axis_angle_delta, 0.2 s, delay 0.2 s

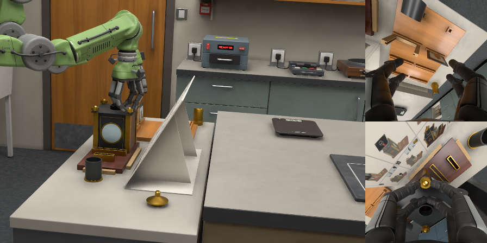R 461 141 171, 0 0 -100, -70 -71 0, 17, tips 17 -17 147, 18 16 146, -18 6 142, -18 -5 142. L 439 469 172, 18 8 -98, -38 92 0, 93, tips 18 54 147, 18 -54 146, -18 -54 147, -18 54 147. Base. Camera 767 -1437 543, -7 97 -25, 99 9 6

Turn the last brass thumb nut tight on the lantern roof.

right position: 1.7 0.3 0.0; rotation: 0.00 0.00 -1.00 52.7; gripper: 0.2; thumb: 0.1 1.7 -0.7; index: 0.0 -2.1 -0.9; middle: 0.0 -0.8 -0.4; ring: 0.0 0.8 -0.4
left position: 0.0 -0.1 0.0; gripper: 9.3; thumb: 0.0 0.0 0.0; index: 0.0 0.0 0.0; middle: 0.0 0.0 0.0; ring: 0.0 0.0 0.0
base: 0.0 0.0 0.0
